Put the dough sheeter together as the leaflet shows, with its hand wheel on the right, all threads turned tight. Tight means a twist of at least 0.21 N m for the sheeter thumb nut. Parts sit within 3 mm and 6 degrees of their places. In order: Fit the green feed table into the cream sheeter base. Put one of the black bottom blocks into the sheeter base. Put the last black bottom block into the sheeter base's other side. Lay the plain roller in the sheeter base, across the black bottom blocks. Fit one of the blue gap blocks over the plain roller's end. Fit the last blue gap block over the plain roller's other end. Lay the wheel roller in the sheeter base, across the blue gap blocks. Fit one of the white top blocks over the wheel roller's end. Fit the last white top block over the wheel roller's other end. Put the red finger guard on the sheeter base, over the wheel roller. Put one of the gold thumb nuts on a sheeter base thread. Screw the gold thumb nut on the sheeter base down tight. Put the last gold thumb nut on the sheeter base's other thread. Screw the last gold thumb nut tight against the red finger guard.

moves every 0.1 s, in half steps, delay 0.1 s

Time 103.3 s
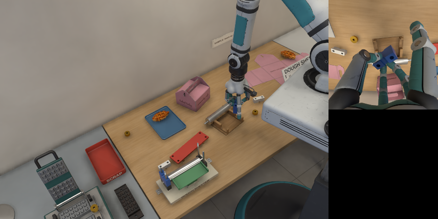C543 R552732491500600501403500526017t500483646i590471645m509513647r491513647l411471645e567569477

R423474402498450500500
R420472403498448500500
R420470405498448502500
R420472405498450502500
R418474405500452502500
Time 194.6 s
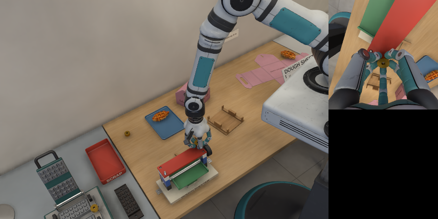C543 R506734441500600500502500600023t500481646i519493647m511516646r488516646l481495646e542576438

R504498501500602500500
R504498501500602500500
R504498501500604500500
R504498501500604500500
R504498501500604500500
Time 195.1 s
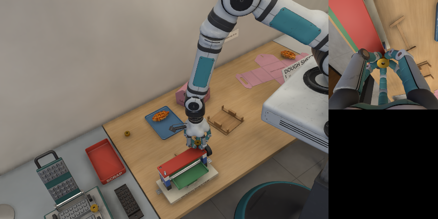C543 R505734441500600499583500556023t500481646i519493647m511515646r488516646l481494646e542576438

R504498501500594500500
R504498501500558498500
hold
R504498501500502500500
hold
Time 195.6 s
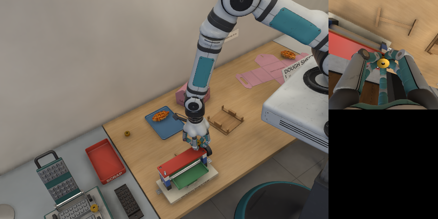C543 R505734441500600500600500505023t500481646i519493647m511515646r488516646l481494647e542576438

hold
Rt500509496i487506493m492490494r510490493l514502493
R504498501500496500500t500502499i496502498m498497498r503497498l504501498
R504496501500494500500t500499500i501500500m500501500r500501500l499500500
R504496501500490500500r500501500
R502496500500476500500m501501500r500501500
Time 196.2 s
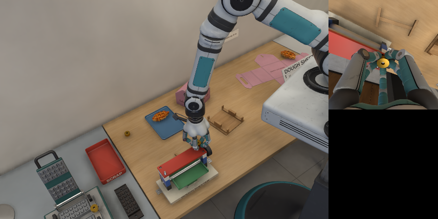C543 R506734441500600500600500507026t500479647i520493647m512517646r487517647l479494647e542576438

R502496498500456500500t500500499i501500499l500500499
R502496498500428500500t500497499i503499499m502502499r499503499l497499499
R504498499500406500500t500495499i505498500m503504500r498504499l495498499
R502498500500396502500t500494500m504504500
R502498500500392502500t500497501m503503501r499502501
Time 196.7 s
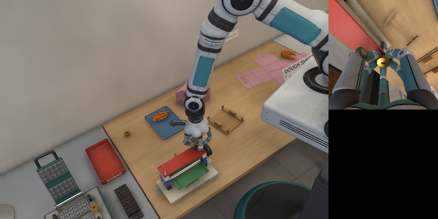C543 R506734441500600500578500563033t500475646i523492646m514520646r485520646l476493646e542576437

R502498500500392500500i501500500
R502498500500392500500l500500501
R502498500500392500500
R504498501500394500500
R502498498500394502500
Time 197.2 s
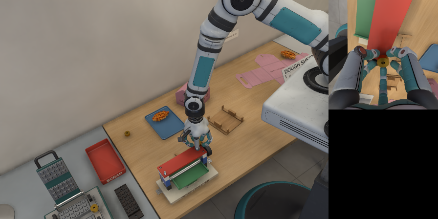C543 R506734441500600500489500599037t500473647i525492647m516522647r485521647l474492647e542576437

R502498498500392502500
R502498500500392500500
R502498500500392500500
R502498500500392500500
R504498501500392500500
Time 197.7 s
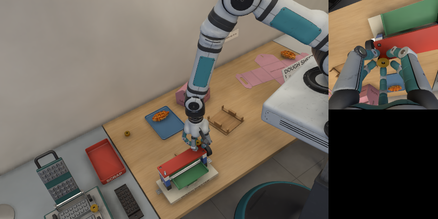C543 R505734441500600500410500545037t500473647i525492647m516522647r485521647l475492647e542576437

R504498501500394500500
R502498500500394500500
R502498500500392500500
R502498498500392500500
R504498499500392500500
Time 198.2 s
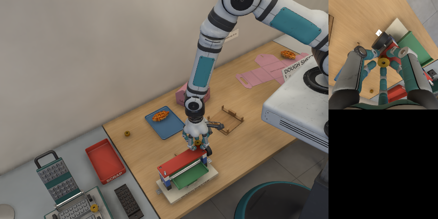C543 R506734441500600500414500449037t500473647i525492647m516522647r485521647l475492647e542576437

R504498501500392502500
R502498500500394502500
R502498500500394500500
R502498498500392500500
R502498498500392500500
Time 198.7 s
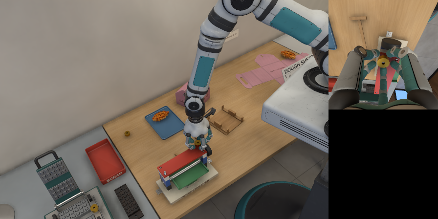C543 R506734441500600500496500400037t500473647i525492647m516522647r485521647l475492647e542576437

R502498500500392500500
R502498500500392502500
R504498501500392502500
R504498501500392500500
R502498500500414500500
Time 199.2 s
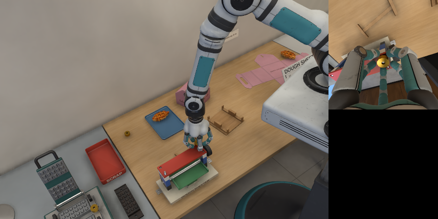C543 R506734441500600500582500443037t500473647i525492647m516522647r485521647l475492647e542576437

R502498500500456500500
hold
R502498498500498502500
hold
hold
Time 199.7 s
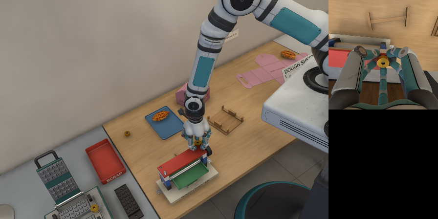C543 R506734441500600500595500470037t500473647i525492647m516522647r485521647l475492647e542576437

R504498501500502500500t500504500i497501500m498497500r502497500l504501500
Rt500507500i494502500m496494500r504494500l507502500
R502498500500504500500t500510500i491503500m494492500r506492500l510503500
R502496500500508500500t500505500i495502500m496495500r503495500l506502500
R502498500500520500500t500500499i495502499m499499499r501499499l501500499
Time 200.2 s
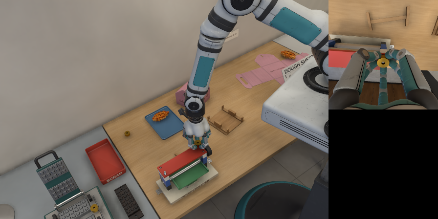C543 R505734441500600500594500467026t500479648i519493648m513517648r488517648l480494648e542576437

R504500501500536500500t500505497i495502497m495494496r504494496l507502496
R504498501500564500500t500510494i488504493m491489492r508488492l514504492
R502498500500590500500t500515493i483506490m488484489r511483489l520506489
R502498500500602500500t500515493i483506490m488484489r512483489l520506489
R502496500500604500500r511483489
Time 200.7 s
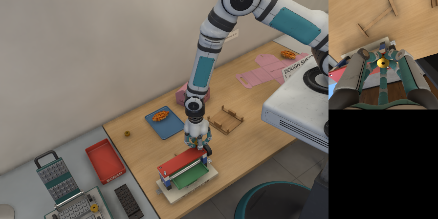C543 R505734441500600500556500417023t500480646i518494646m512516647r489516647l482494647e542576438

R504496501500604500500
R504496501500604500500
R502496500500602500500i483505490
R502496500500602500500
R502496500500604500500
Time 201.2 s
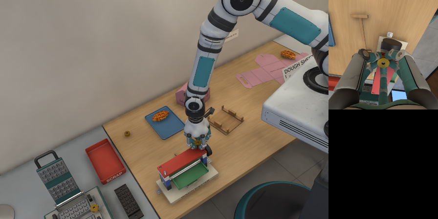C543 R506734441500600500464500407023t500481647i518494646m512516647r489516647l482494647e542576438

R502496500500604500500
R502496500500604500500
R502496500500604500500
R502496500500604500500
R502496500500604500500
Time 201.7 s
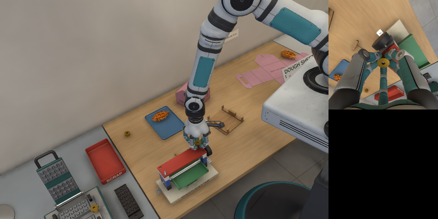C543 R506734441500600500403500476023t500480647i518494646m512516647r489516647l482494647e542576437

R502496500500604500500
R502496500500604500500
R504496501500604500500
R504496501500604500500
R502496500500604500500
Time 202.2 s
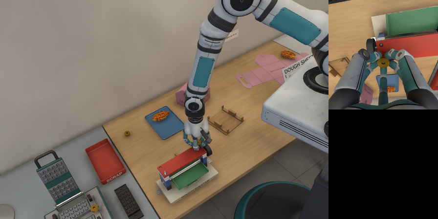C543 R506734441500600500425500566023t500480647i518494646m512516647r490516647l482494647e542576437

R502496500500604500500i482506489r509483489l518507489
R504496501500604500500
R504496501500604500500
R504496501502604500500
R504496501502602500500
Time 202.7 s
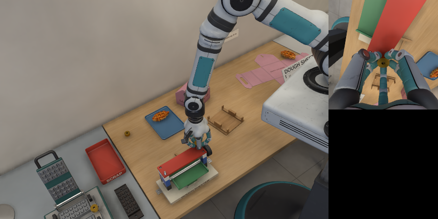C543 R506734441500600500512500599023t500480647i518494646m512516647r489516647l482494647e542576437

R502496500500602500500
R504496501500604500500
R504496501500604500500
R504496501500604500500
R504496501500604500500
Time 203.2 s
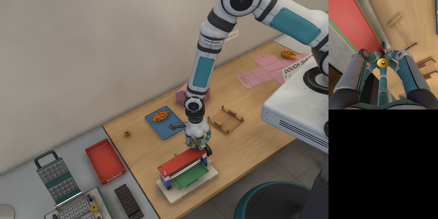C543 R506734441500600499588500547023t500480647i518494646m512516647r489516647l482494647e542576438

R504496501502594500500
R504496501502556500500
R504496501500520500500
hold
hold
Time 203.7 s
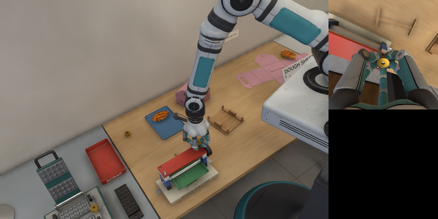C543 R506734441500600500600500503023t500480647i518494646m512516647r489516647l482494647e542576438

R504496501500496500500t500510495i487504493m492488493r507488493l513506493
Rt500503498i496501498m498497498r502496498l504502498
R504496501500494500500t500499500i501500500m500501500r500501500l499500500
R504496501500490500500
R502498500500476500500t500499500i501500500m501501500r500501500
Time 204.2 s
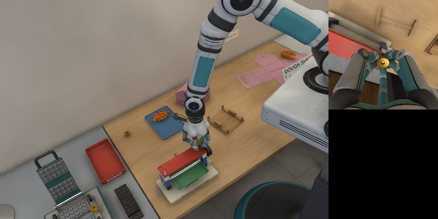C543 R506734441500600500600500508027t500478647i520494647m512518647r488517647l479493648e542576438

R502498500500456500500l500500499
R504498499500428500500t500497499i503499499m503502499r498503499l497500499
R504498499500406500500t500495500i505498500m503504500r497505499l494500499
R502498500500396500500t500496500i506497500
R502498500500392502500i504498500m501502500r498503500l497499500
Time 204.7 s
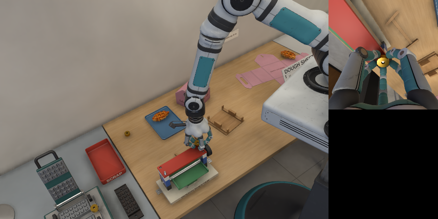C543 R506734441501600500572500570035t500474647i524492646m515521647r485521646l475492646e542576437

R502498500500392502500i501499500
R502498500500392500500
R502498500500392500500
R502498498500392500500
R504498501500392500500
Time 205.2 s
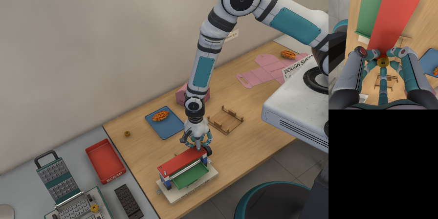C543 R506734441500600500480500598037t500474647i525492646m515521646r484522646l474491647e542576437

R502498500500392502500
R502498500500394502500
R502498500500394500500
R502498498500392500500
R502498498500392500500
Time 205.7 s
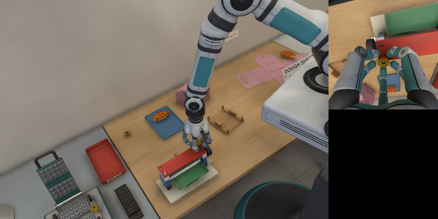C543 R505734441500600500407500536037t500474647i525492646m515521646r484522646l474491647e542576437

R504498501500392500500
R504498501500392500500
R502498500500392500500
R502498500500392500500
R502498500500392500500
